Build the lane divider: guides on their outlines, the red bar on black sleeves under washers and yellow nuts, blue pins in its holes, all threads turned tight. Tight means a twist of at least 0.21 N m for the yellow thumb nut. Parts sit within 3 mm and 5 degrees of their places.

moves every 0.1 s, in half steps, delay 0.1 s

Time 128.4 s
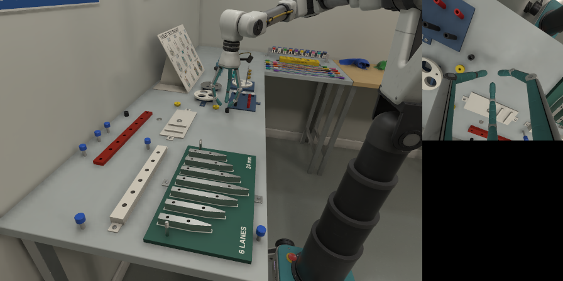C533 R521600480500600500478500403030t500478699i518511700m482510700e598508521

R526534593
R516540558
R509536531
R504522509
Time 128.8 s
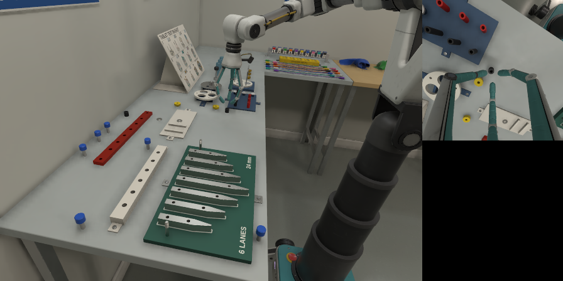C533 R524606495501600500477500403030t500478699i518511700m482510700e607506523

R502510501500500502500
hold
hold
hold
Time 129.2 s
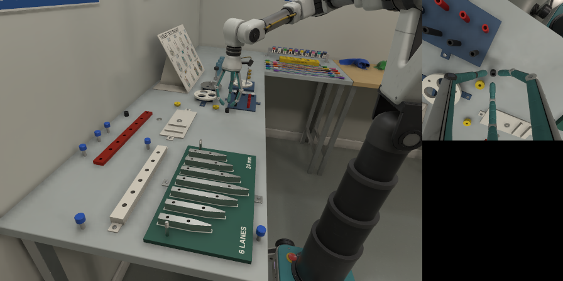C533 R525608496500600500477500403030t500478699i518511700m482510700e608506523

R501496496
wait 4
R501496496
hold
hold
hold
R501508498
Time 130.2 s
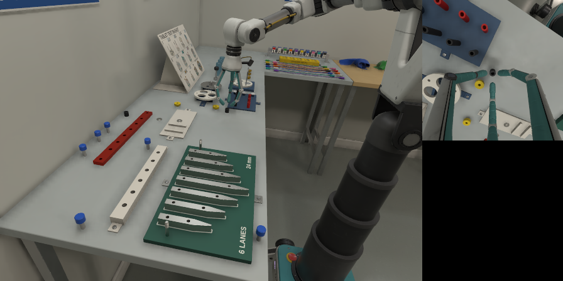C533 R525608496500600500477500403030t500478699i518511700m482510700e608506523

R501518496
R501530496
R501534496
R501530498
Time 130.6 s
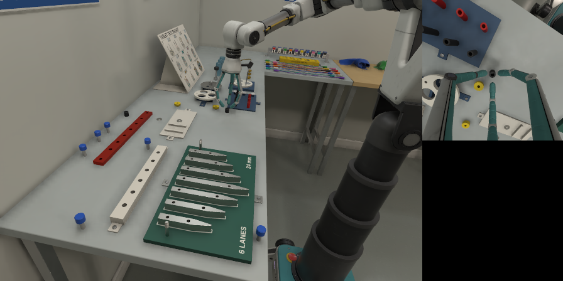C533 R525611495500600500477500403030t500478699i518511700m482510700e607508523

R501522498
Re494498499
R501502498
R501498498
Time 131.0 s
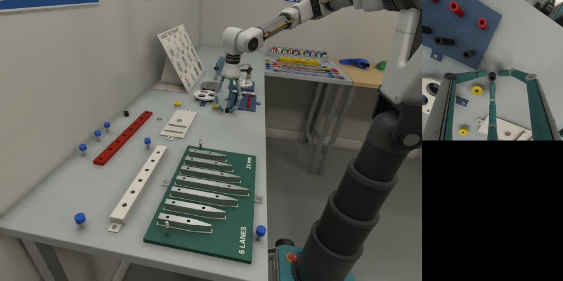C533 R525616495500600500477500403030t500478699i518511700m482510700e606509523

hold
hold
Rt500503500i497498500m503498500
Rt500508500i495497500m505497500
Rt500506500
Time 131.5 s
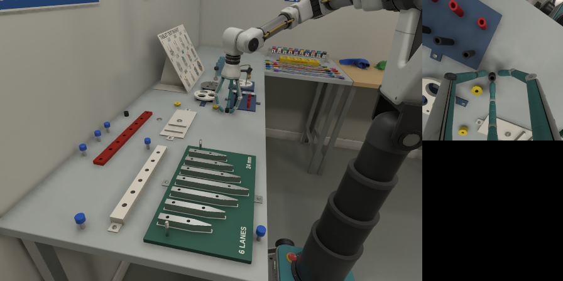C533 R525616495500600500477500403028t500479699i518510700m482510700e605508523

Rt500505500i495497500m505497500
Ri497498499m503499499
Rt500506498i492495497m508495497
Rt500511496i486492494m514492494
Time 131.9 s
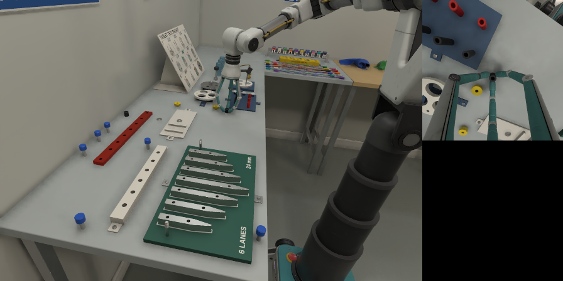C533 R525616495500600500477500403015t500486700i512507700m488507700e605508523

Rt500514495i483491493m517490493
Rt500512496
Rm517490493
hold
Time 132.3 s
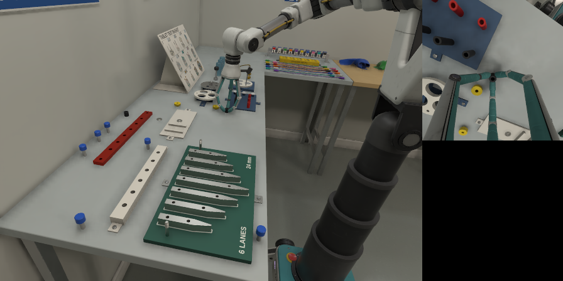C533 R525616495500600500477500403012t500488698i511506699m489506699e605508523

hold
R501480498
R501460494
R495428481
R491408461
R478406431
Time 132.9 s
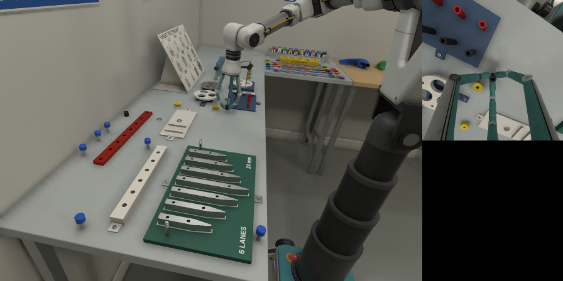C533 R524610495500600500477500403012t500488698i511506699m489506699e606507523

R469424404500498498500
R462452382
R459476370500498498500i484493494e414520475
R456488366500498500500e406520469
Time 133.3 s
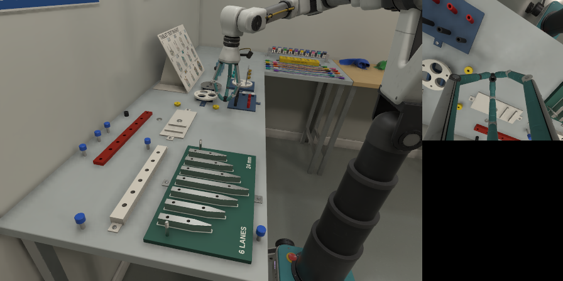C533 R519597480500600500478500402012t500488698i511506699m489506699e599506522

R456494364500496500500
R458498364
R458498364
R458498366500498500500
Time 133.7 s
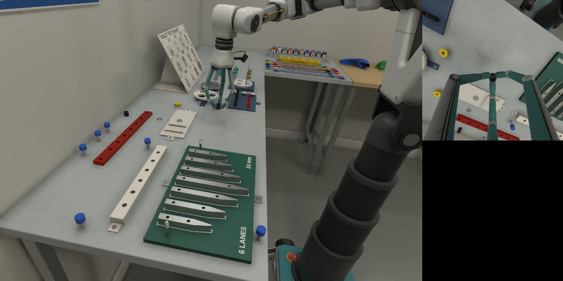C533 R512596457500600500480500402012t500488698i510506699m489506699e581511514

R456498366
R456498366499498502500
R459502370499498502500e414518424
R465510385
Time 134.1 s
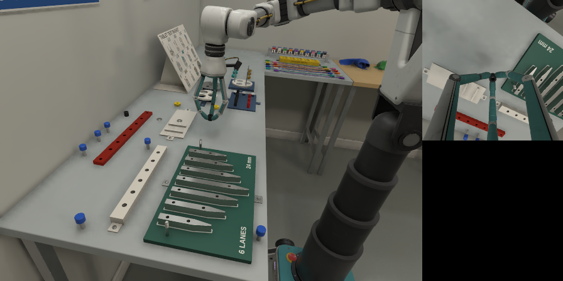C533 R504596433501600500481500402012t500488698i510506699m489506699e563516502

R472518406500498500500
R481524437
R492524465
R499518486
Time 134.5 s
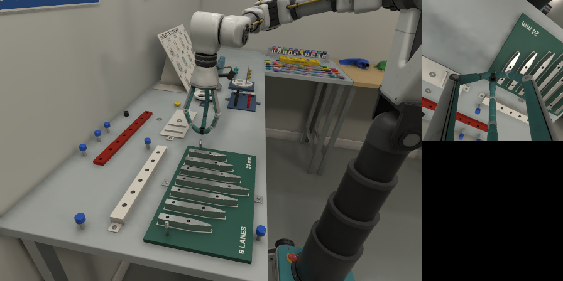C533 R498599416501600500482500402012t500488698i510506699m489506699e551519490

hold
R501500498
hold
hold
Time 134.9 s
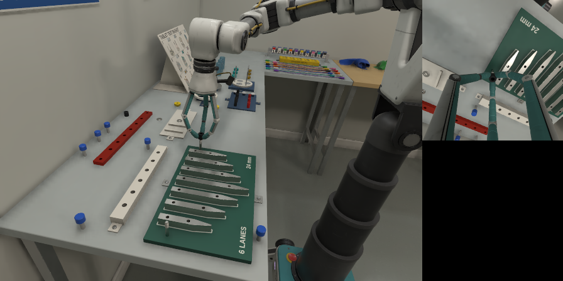C533 R498601414500600500482500402012t500488698i510506699m489506699e551521488

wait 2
R502500500
R502504500
R502510500
R502512500
R501512498
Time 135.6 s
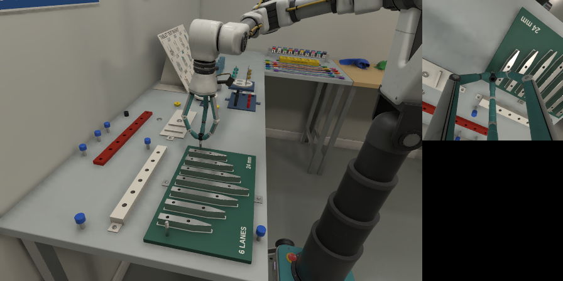C533 R498602414500600500482500402012t500488698i510506699m489506699e551521488

R501510498i484494494m518490492
R501512498
R501512498
R501512498
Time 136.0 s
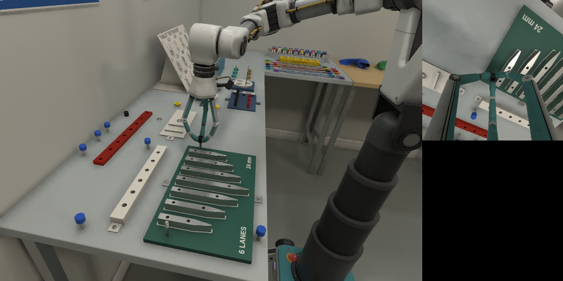C533 R498605414500600500482500402012t500489698i510507699m489506699e551523488

R501512498
R503512497
R503512497
R501512498
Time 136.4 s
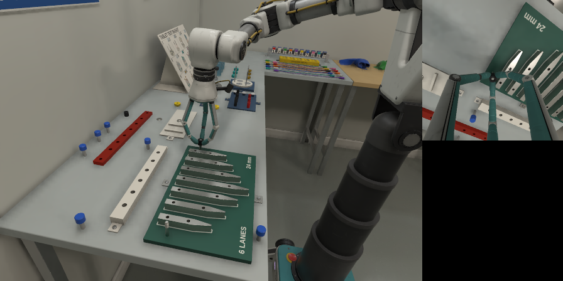C533 R498607414500600500482500402012t500489698i510507699m489506699e552524488

R501510498
R501510498
R501512498
R501512498
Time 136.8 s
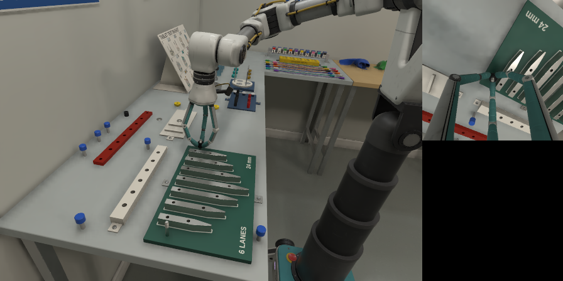C533 R498609414500600500482500402012t500489698i510507699m489506699e552525487

R501512498t499511496i484493494m518491493
R501512498
R501512498
R501508498
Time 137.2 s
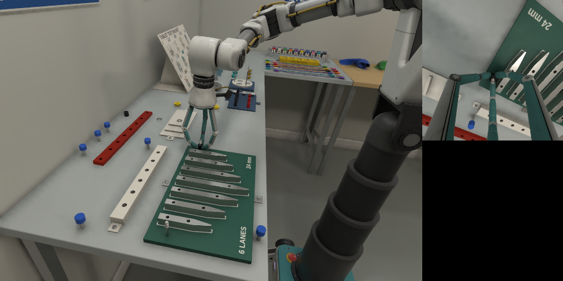C533 R498612414500600500482500402012t500489698i510507699m489507699e552526487

R501504498
hold
hold
hold
hold
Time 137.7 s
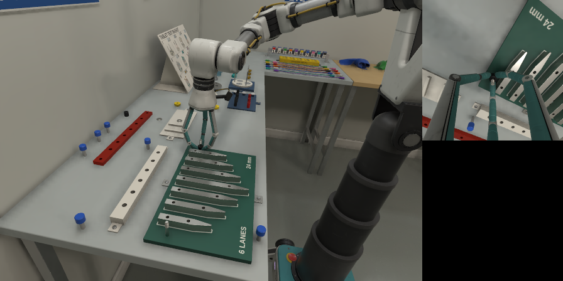C533 R498613414500600500482500402012t500489698i510507699m489507699e552527487

hold
R502500500
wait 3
Rt500505498i492496497m509495496
Rt500501500i500500501m500500501
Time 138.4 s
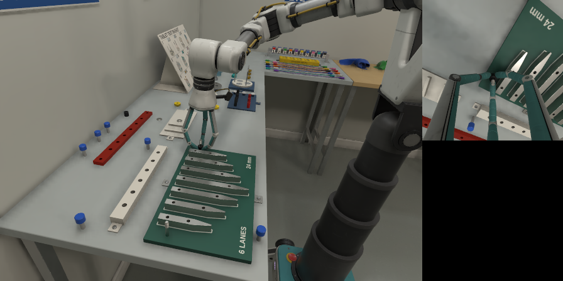C533 R498613415500600500482500402012t500489698i511507699m488507699e552527487

Rt500499500i501501500m499500500
Rt500498500i501501500m499501500
Rt500498500i501501499m499501499
Rt500497500i502501500m498501500
Ri502501500m498501500
Rt500497500i503501500m498501500
